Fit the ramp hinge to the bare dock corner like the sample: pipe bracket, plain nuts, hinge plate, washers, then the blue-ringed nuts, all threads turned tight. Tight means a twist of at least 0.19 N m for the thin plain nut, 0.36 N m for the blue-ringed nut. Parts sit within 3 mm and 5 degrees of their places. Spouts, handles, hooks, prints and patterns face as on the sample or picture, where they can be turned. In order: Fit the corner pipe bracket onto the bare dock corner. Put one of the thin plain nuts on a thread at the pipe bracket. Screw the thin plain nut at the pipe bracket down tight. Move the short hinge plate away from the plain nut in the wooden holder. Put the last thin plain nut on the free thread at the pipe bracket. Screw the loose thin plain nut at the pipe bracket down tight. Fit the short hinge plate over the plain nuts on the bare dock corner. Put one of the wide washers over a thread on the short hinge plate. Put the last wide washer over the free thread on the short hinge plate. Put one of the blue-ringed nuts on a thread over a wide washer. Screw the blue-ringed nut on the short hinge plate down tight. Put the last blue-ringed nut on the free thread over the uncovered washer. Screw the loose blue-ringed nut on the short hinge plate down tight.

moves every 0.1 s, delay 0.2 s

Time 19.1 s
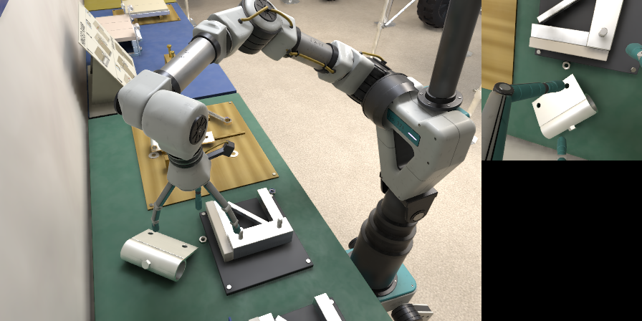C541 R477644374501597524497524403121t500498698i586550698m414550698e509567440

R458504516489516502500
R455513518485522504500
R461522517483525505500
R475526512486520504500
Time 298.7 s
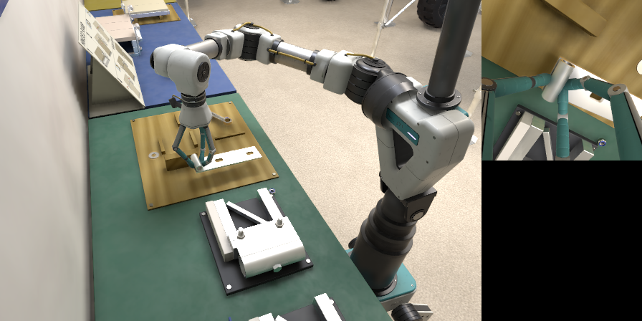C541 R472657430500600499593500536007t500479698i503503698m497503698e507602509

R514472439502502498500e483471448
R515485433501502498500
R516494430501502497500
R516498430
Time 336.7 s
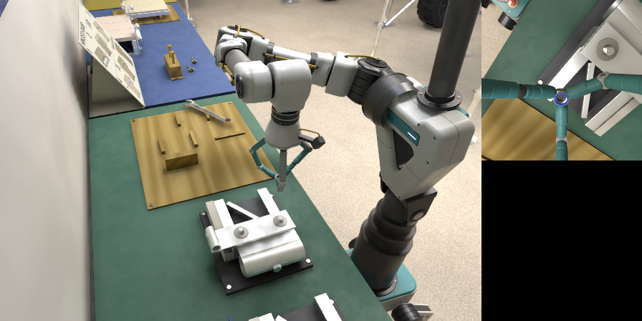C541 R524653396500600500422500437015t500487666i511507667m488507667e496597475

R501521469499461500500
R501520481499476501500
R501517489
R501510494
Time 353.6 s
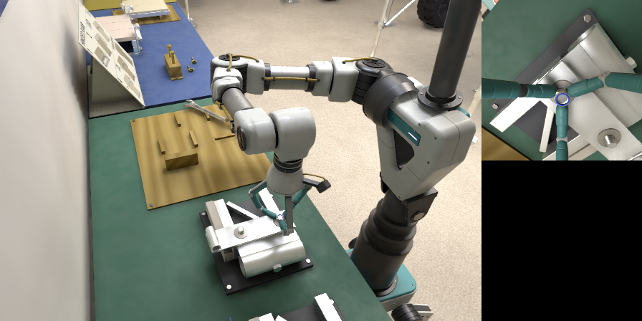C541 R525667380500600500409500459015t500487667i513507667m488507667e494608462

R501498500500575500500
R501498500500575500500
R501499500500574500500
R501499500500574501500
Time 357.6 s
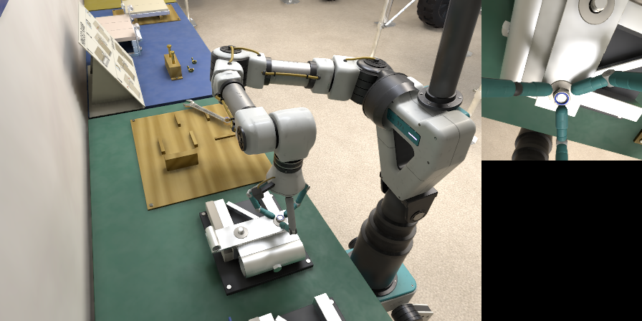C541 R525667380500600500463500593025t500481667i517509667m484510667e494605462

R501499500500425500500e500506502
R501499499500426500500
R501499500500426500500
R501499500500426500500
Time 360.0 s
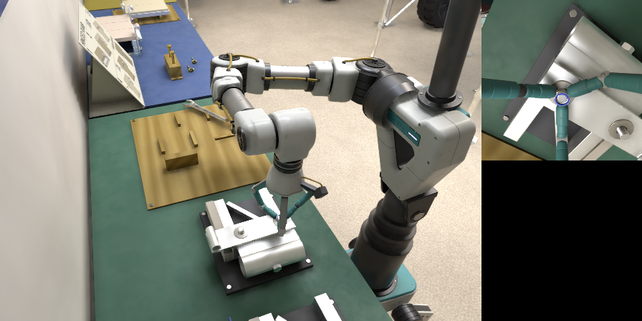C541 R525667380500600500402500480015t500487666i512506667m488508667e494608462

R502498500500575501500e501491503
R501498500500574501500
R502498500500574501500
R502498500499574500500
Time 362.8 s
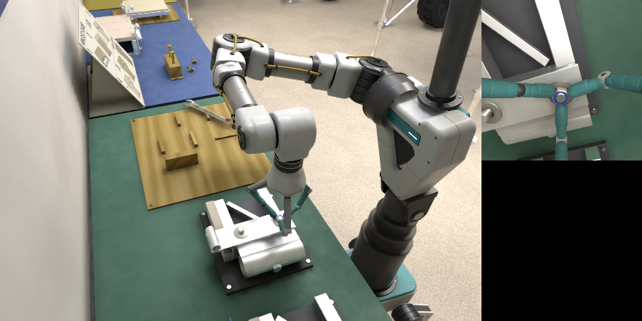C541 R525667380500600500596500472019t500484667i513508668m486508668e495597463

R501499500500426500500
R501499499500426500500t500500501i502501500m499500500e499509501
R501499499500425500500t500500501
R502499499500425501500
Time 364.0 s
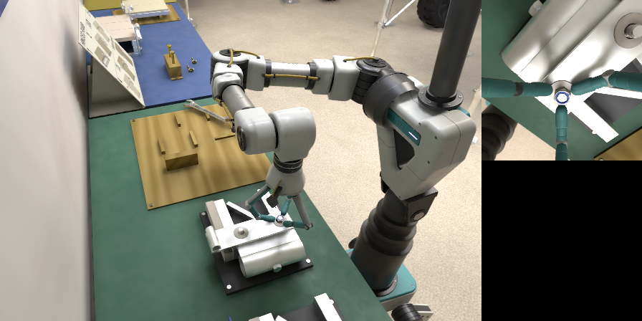C541 R525667380500600500426500567025t500481667i516509668m484509668e494606462

R502499499500426500500
R502499499500425500500
R501499500500425500500
R501499500500426500500e500505502
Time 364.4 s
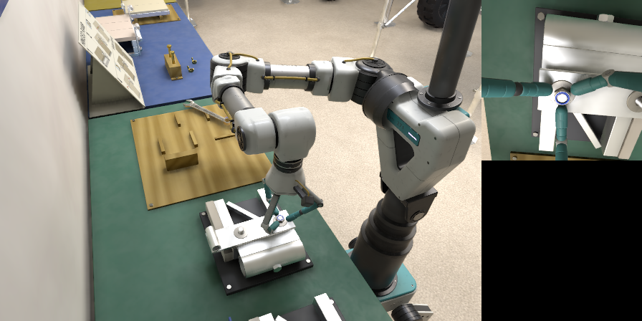C541 R525667380500600500401500485025t500481667i516509668m484509668e494609462

R501499499500426500500
R501499499500430500500
R501499499500450500500
R501499500500474501500
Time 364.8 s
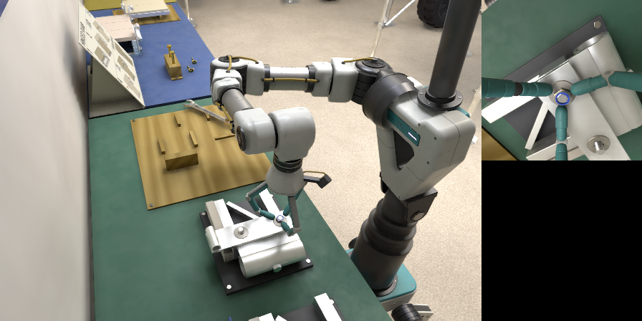C541 R525667380500600500450500413025t500481667i516509668m484509668e494611461

hold
hold
hold
R501500499501503500500t500502500i497499500m503499500
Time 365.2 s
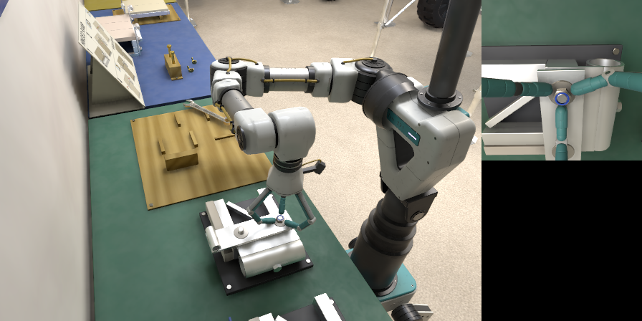C541 R525667380500600500481500402025t500481667i516509668m484509668e494611461

R501500499501508500500t500505500i495498500m505498500
R501499499500522500500i496498500m505497500
R501499499500536500500t500505500i496497500m504497500
R502499499500547500500t500501500i499499499m501499499
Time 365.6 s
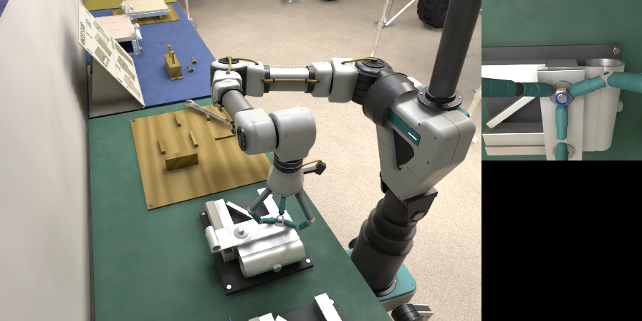C541 R525667380500600500476500403018t500485667i513508668m487508668e494611461

R502499499500552500500t500509494i488494492m511493492e500495503
R501499499500554500500t500518487i478488484m522487484
R501499500500555500500t500523482i472484478m529483477
R501498500500555500500t500520486i475484481m527486480
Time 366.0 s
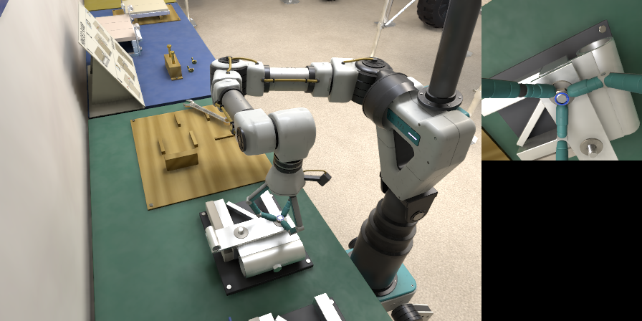C541 R525667380500600500428500430015t500487666i512507667m487507667e494609461

R501498499500555500500t500517489i475483480m528486479
R501498499500555500500t500517490i473482478m529485477
R501498500500555501500
R501498500500555501500t500515493i475483481m527487480
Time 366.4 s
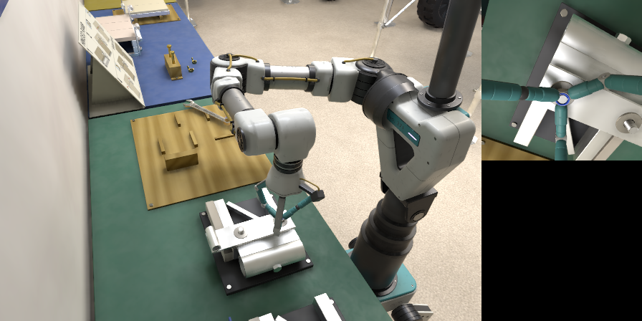C541 R525667380500600500401500489012t500490662i511509667m487506667e494608461

R501498500500555501500t500511496i480485485m523490484e501493504
R501498500500555500500t500512495i478484483m525489482
R501498500500555500500t500515492i475483479m528487479
R502499500500555500500t500517490i473483476m530486476
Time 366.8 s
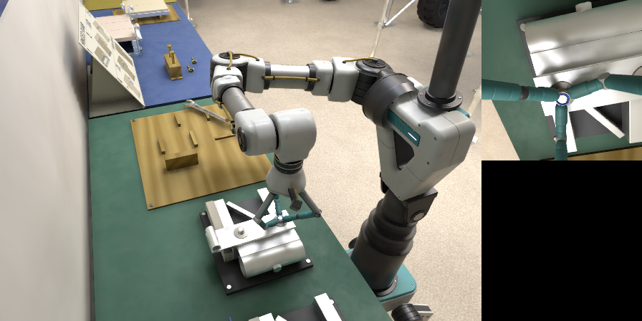C541 R525667380500600500415500552012t500490663i511508668m488506667e494606462

R502499500500555500500
R502499500500555501500t500517491m530487477
R502498500500555501500
R502498500500555501500e501491502
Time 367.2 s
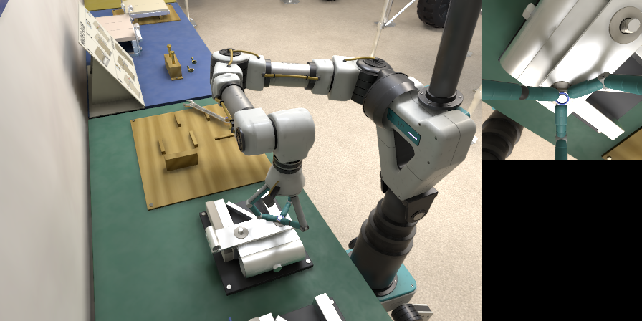C541 R525667380501600500465500594012t500490663i511508667m488506667e494605462

R502498500500555500500
R502498500500555500500
R502498500500555500500t500516492i472482476m531488476
R502498500500555500500
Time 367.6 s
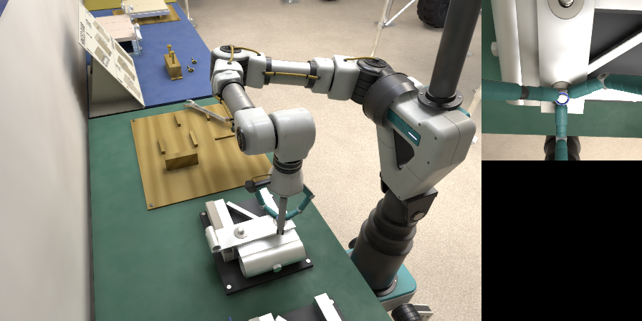C541 R525667380500600500531500595012t500490663i511508667m488506667e495602463

R502498500500555500500
R502498500500554500500
R502498500500554500500e501492503
R502498500500555500500
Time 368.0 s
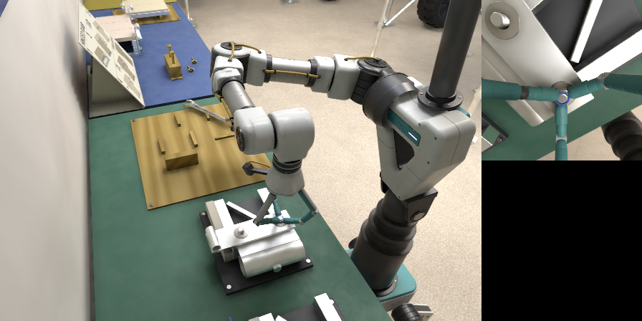C541 R525667380500600500583500556012t500490663i511508667m488506667e495601463

R502498500500555500500t500515493i472482475m531489475
R502498500500555500500
R502498500501555500500
R502498499500555500500
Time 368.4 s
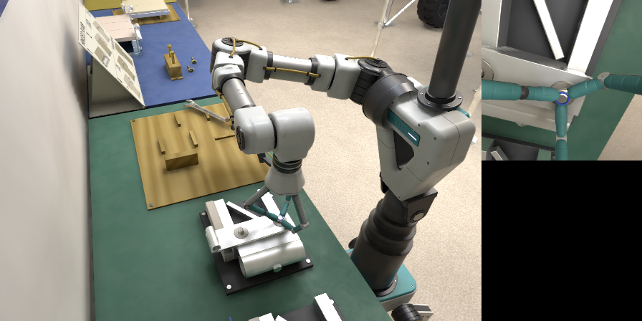C541 R525667380500600500600500494012t500490663i511508667m488506667e495597464

R502498499500552500500
R502498499500537500500t500513496i473483476m530490477
Rt500510497i476484478m528491479
Rt500507500i478486481m525493482
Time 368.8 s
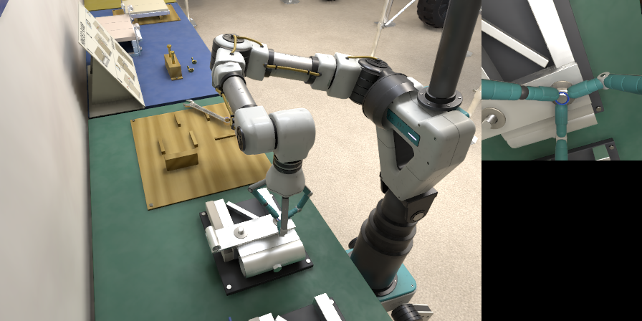C541 R525667380500600500576500435012t500490664i511508667m488507667e496595463

hold
Rt500510497i477487481m525492482
R501500500t500513493i475486479m526489480
hold
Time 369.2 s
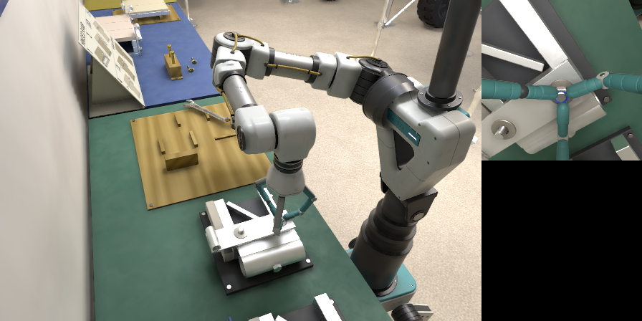C541 R525667380500600501569500428012t500488666i511506666m490508666e496595463

hold
Ri475487480
R501499500
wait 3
Ri476488481m524489482
R501500500500497500500t500506497i487493492m513494492
R501500500499492500500t500499500i499500500m501500500
R501501500499476500500i501500500m499500500
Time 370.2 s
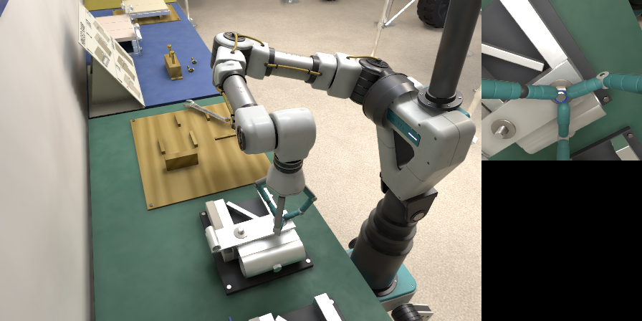C541 R525667380500600501570500429012t500488666i511506666m490509666e496595463

R501501500500459500500t500498500i502501500m499501500
R501501500500443500500t500497500i502501500m498501500
R502500499500433500500t500496500i503501500m498502500
R502500499500427500500t500496500i504502500m497503500
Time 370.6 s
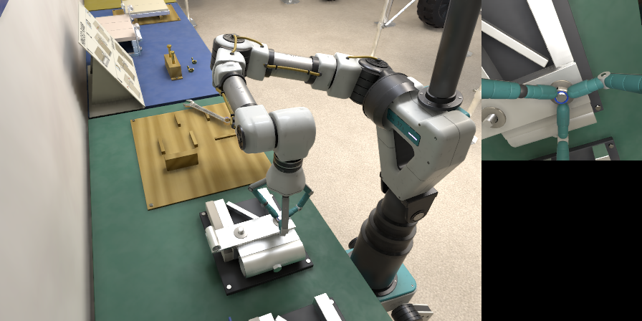C541 R525667380500600500593500462017t500486666i513508666m488509666e495597463

R501500499500425500500t500496500m498502500
R501499499500425500500i501501500e499509500
R501499500500426500500t500499501m500499501
R502499499500426500500i500500501m499499501
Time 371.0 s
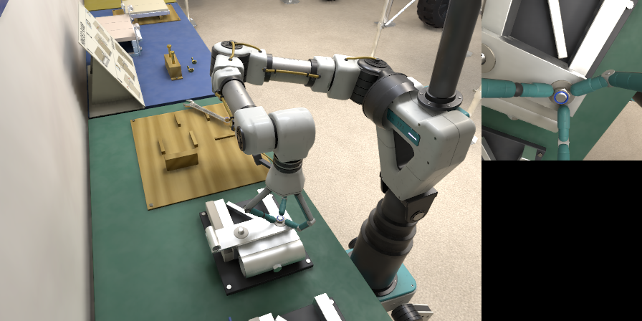C541 R525667380500600500588500548025t500481666i516509666m485511666e495601463

R502499499500426500500t500500501
R501499499500425501500m499499501
R501499500500425501500m499499500
R501499499500425500500e499507502
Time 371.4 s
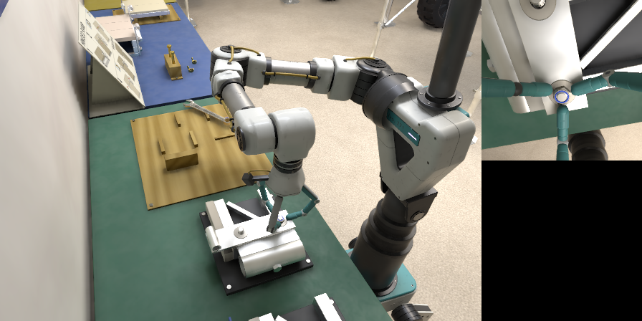C541 R525667380500600500518500598025t500481667i516509667m484510667e494604462

R501499499500426500500
R501499499500426500500
R501499500500426500500
R501499500500426500500
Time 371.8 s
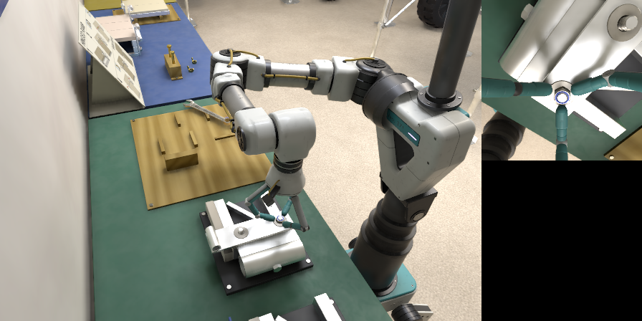C541 R525667380500600500434500575025t500481667i516509667m483509667e494606462

R501499499500425500500
R501499499500425500500
R502499499501425500500e500503500
R501499499501426500500
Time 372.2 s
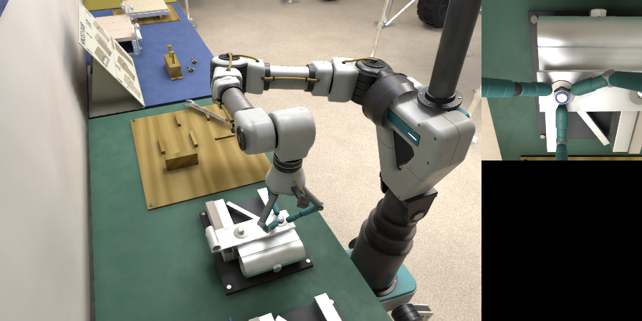C541 R525667380500600500400500495025t500481667i516509667m483509667e494609462

R501499499500426500500
R501500499500426500500
R501500500500430500500
R501499500500450500500
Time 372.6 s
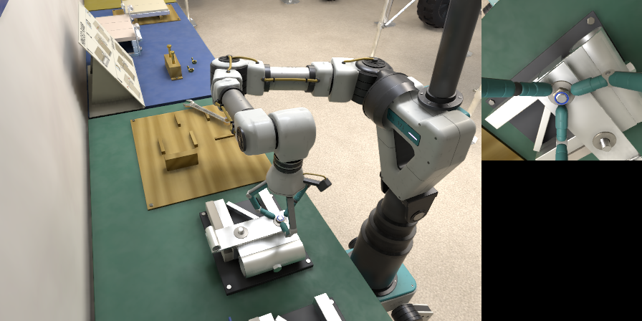C541 R525667380500600500441500419025t500481667i516509667m483509667e494610461

R502499500500474500500
hold
R501499499
hold
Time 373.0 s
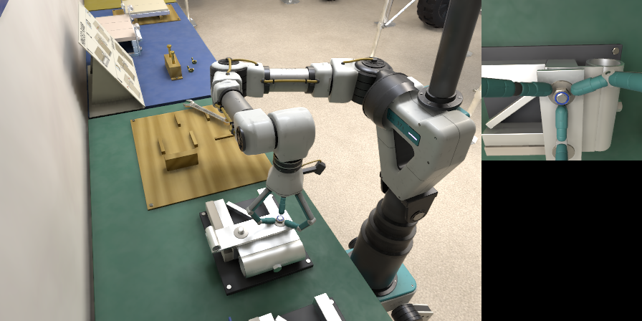C541 R525667380500600500481500402025t500481667i516509667m483509667e494612461

Rt500502500i498499500m502499500
R501499499500503500500t500504500i496498500m504498500
R502499499500508500500t500504500i496498500m504498500
R502499499500522500500t500504500i496498500m504498500
R501499500500536501500t500504500i496498500m500499500
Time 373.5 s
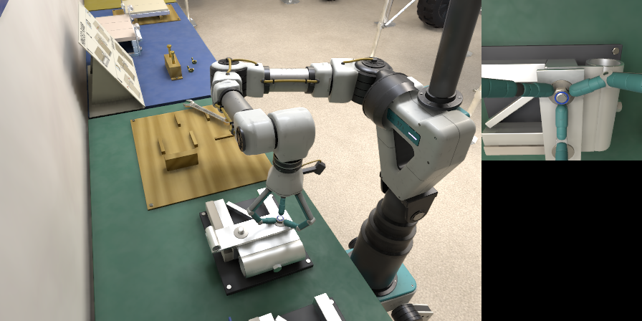C541 R525667380500600500478500402018t500485667i513508667m487508667e494612461

R501499500500547501500t500503498i496497497m504497497
R501499500500552500500t500512492i485491490m515490490
R501499499500554500500t500516488i479488485m521487486e500495503
R501499500500554500500t500514491
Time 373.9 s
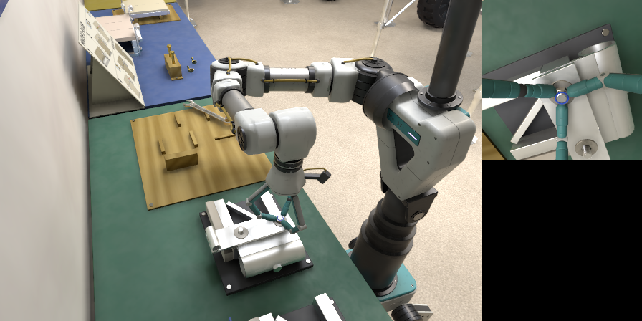C541 R525667380500600500434500425014t500488666i512507667m487507667e494611461

R501499500500555500500t500515490i479486484m523488484
R501499500500555500500t500514491m523489485
R501499500500555500500t500515491m523488484
R501499500500555500500t500517490i476484482m526487482
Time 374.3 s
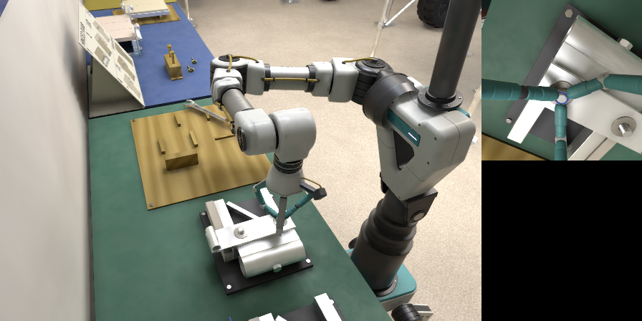C541 R525667380500600500402500481012t500489663i511507667m487506667e494609461

R501499500500555500500t500519487i474483479m528486479
R501499500500555500500e500495505
R501498500500555500500
R502498500500555501500
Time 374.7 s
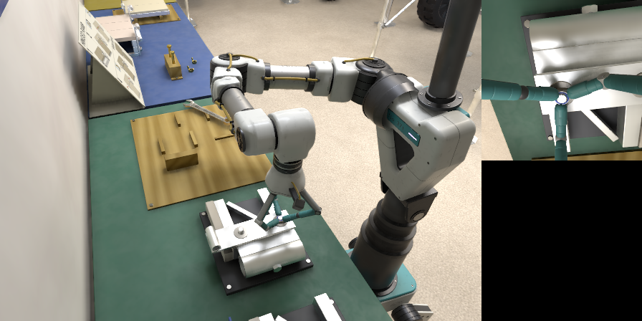C541 R525667380500600500411500545012t500490663i511508667m487506666e494608462

R502498500500555501500
R502498500500555501500
R502498500499555500500
R502498500499555500500
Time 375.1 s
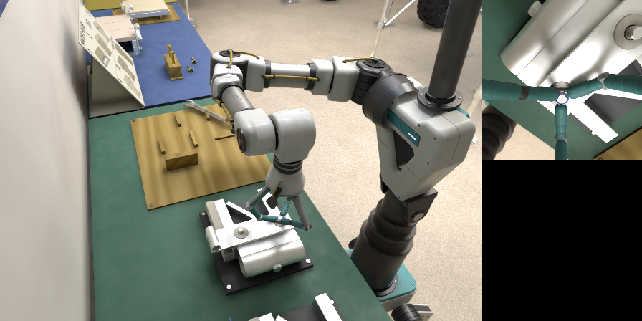C541 R525667380500600501457499590012t500490663i511508667m487506667e494606462

R502498500499555500500
R502498500500553500500e501492503
R501499499500483500500
hold
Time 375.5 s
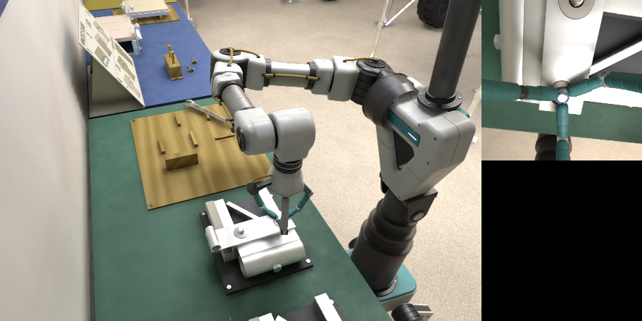C541 R525667380500600500521500598014t500489664i515505667m490509667e494604462

Rt500520487i468486477m524482480
hold
Rt500519488i473483478m527486480
R501499499500504500500
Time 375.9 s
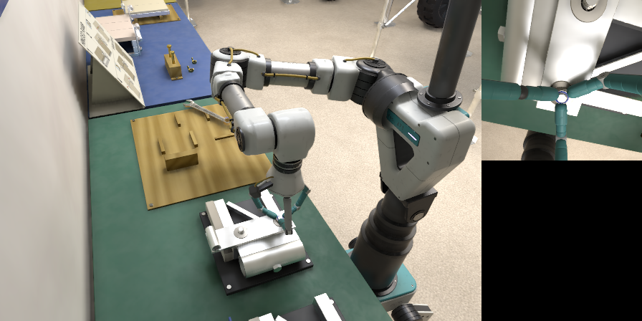C541 R525667380500600500490500600012t500489663i511507667m488506666e494605462

R501499499500510500500
R501499499500515500500
R501499499500518501500
R501499499500519501500
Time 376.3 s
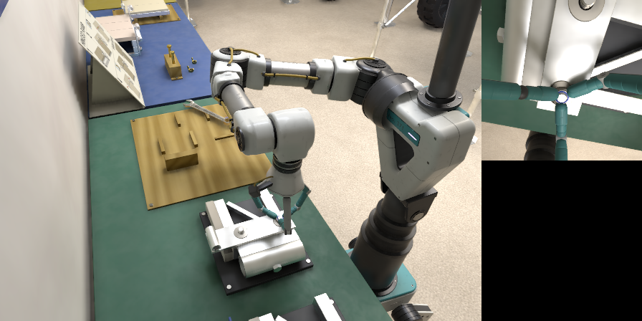C541 R525667380501600500499500600013t500489663i512507667m489506666e494604462

R501499499500520500500
R500499499500517500500
Ri469486477m524483480
hold
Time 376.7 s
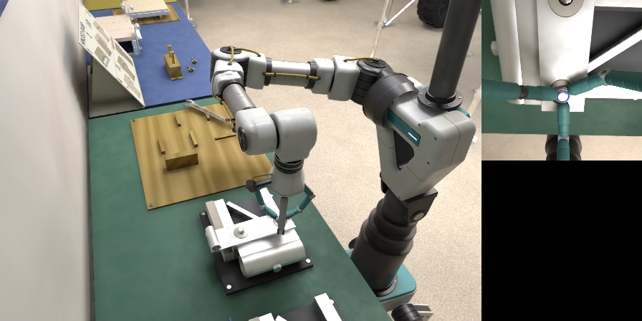C541 R525667380500600500520500598014t500489664i515505667m491509667e494604462

hold
Rt500519488m523481480
hold
R499499500500505500500
R499499500500509500500i467488477m522480480
R499499500500513499500
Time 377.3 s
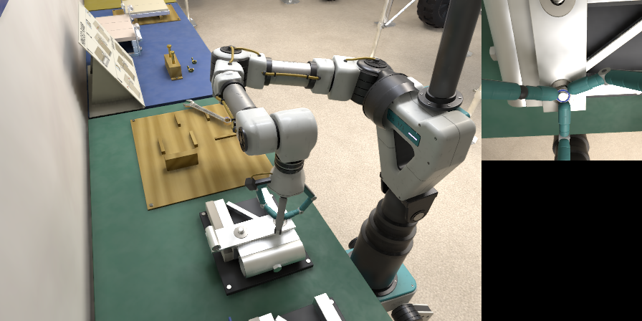C541 R525667380500600500523500597014t500489664i516505667m491509666e494603462

R500499500500515499500
R500499500500513499500
R500499500500509500500
Ri466490476m521478479
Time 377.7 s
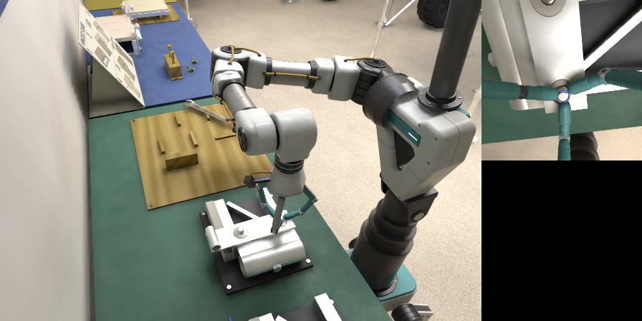C541 R525667380500600501536499593015t500489664i516505667m491509667e494603462

hold
hold
R501499500500500500500i465491476m520477480
hold
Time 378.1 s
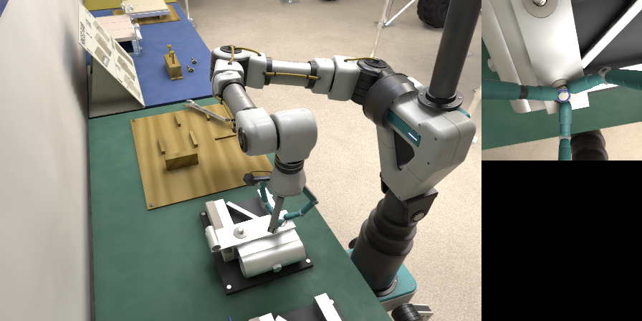C541 R525667380500600501540499592015t500489664i516505667m492510667e494603462

hold
Rt500519489i464491476m519476480
Rt500516490i468491479m518479482
R500499500500501500500t500507496i485496493m508491494
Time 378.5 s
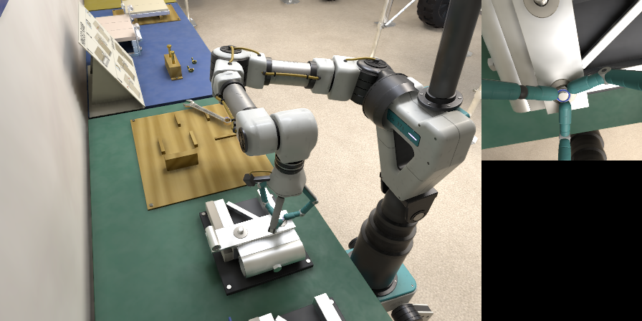C541 R525667380500600501538499592015t500488664i516505668m492509667e494603462

R500499500499499500500t500499500i500500501m500500501
R499499500499497500500t500499500m499501500
R500500500499496499500t500498500i502501500m499501500
R500500500500497499500t500497500i503502500m498501500
R501499499500497500500t500495500i505503500m496502500
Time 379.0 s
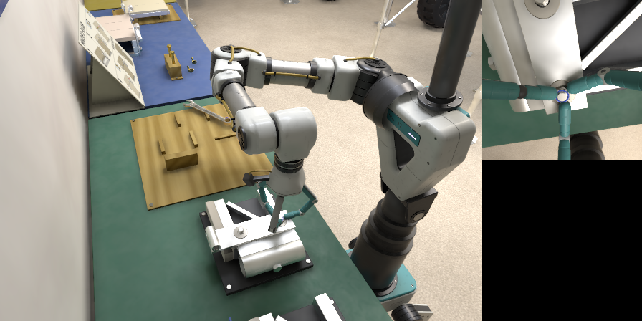C541 R525667380500600500535500594017t500487664i516505668m490510667e494603463

R501498499t500494502i502503500m493502500
R502497499i500503499m494500500
Rt500498502
hold
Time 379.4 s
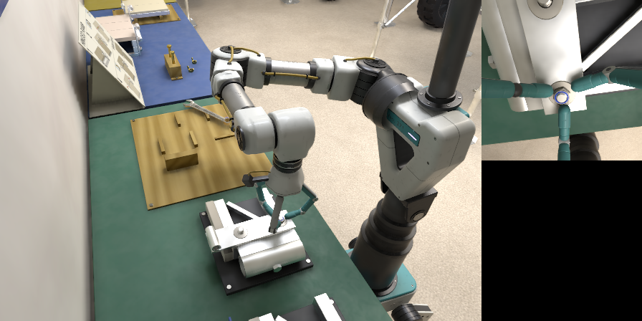C541 R525667380500600500533500594028t500480666i519509668m484512667e494603463

Rt500499501i499501500
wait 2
R501492501
R500484505
R497473514500497500500
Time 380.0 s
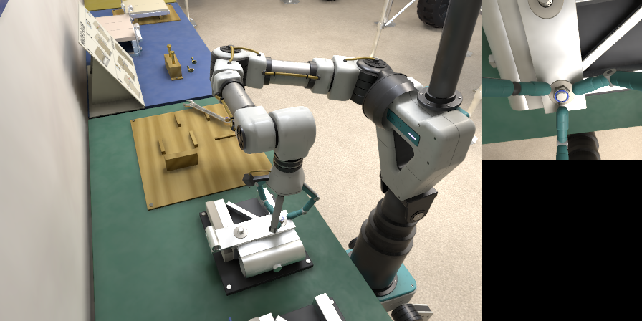C541 R525666380500600500533500594029t500479667i518510667m483511667e494603463

R494467527500493500500
R489469545501489500500
R485477561501485500500
R482488572501482500500
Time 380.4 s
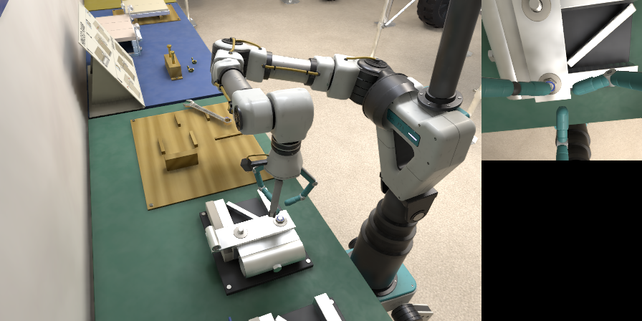C541 R522656388500600500527500596029t500479667i518510667m483511667e495599471

R481495577501479500500e524506586
R482498577501477500500e533501587
R482499577501475500500e540504584
R482498575501474500500e544511578
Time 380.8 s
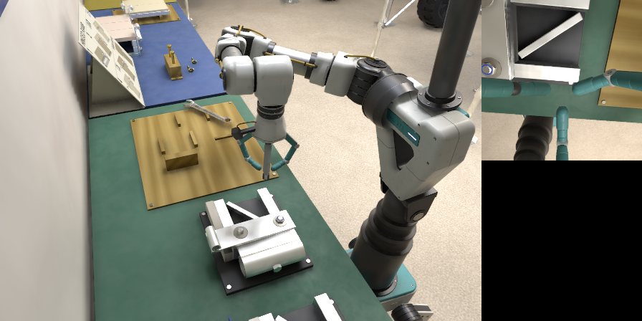C541 R515654414500600500503500600029t500479667i518510667m483511667e502601500

R482499575501473500500e549516573
R481499575501472500500e553517567
R481498576501472500500e557514561
R481499576501472500500e558513553
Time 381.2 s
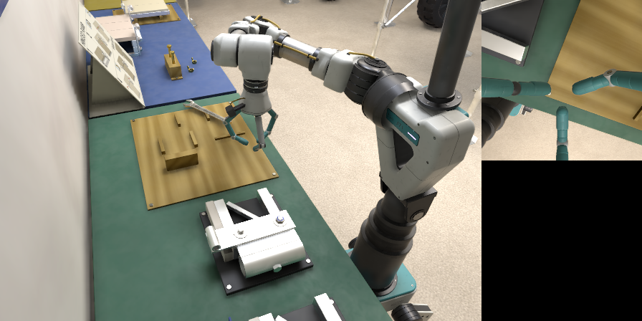C541 R508654441500600499471501596029t500479667i518510667m483511667e519605526

R481499575501472500500e558511546
R482499575501472500500
R482498576501472501500
R482498576501473501500
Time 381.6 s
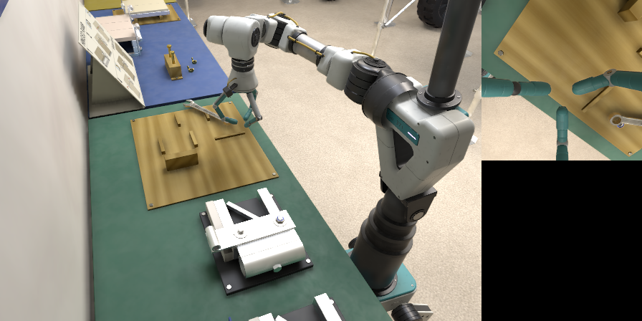C541 R501654468501600499441501581029t500479667i518510667m483511667e538609543

R482500576501475500500
R482506575501476500500
R482515571501478500500
R486526557501480501500
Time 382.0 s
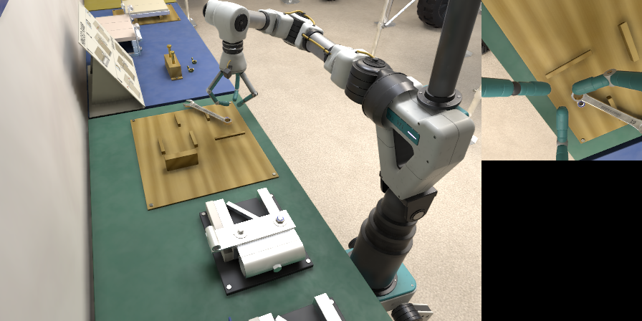C541 R493654495501600499420501560029t500479667i518510667m483511667e555611552

R490535540501484501500
R495534523501489501500
R498527511
R500514504
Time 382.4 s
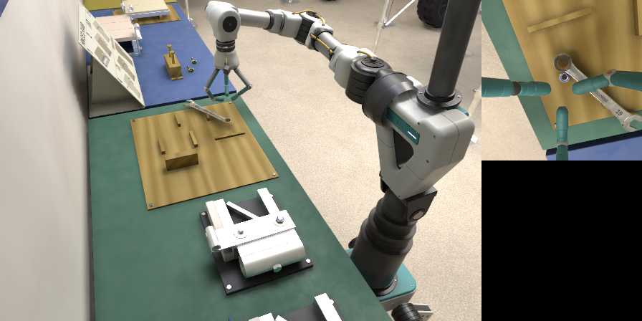C541 R489665511501600500409501542029t500479667i518510667m483511667e564612555

hold
hold
hold
hold
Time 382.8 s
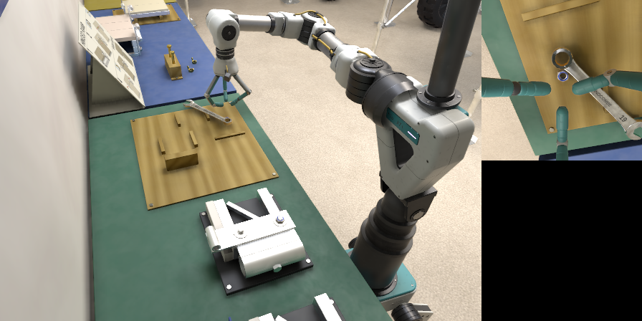C541 R489669513500600500409500541029t500479667i518510667m483511667e566612555

hold
hold
R501498498
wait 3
Rt500501501i500500501m500499501
Rt500509509i497499509m502498509
Rt500533520i490498529m508494529
Rt500556519i488499539m509494540
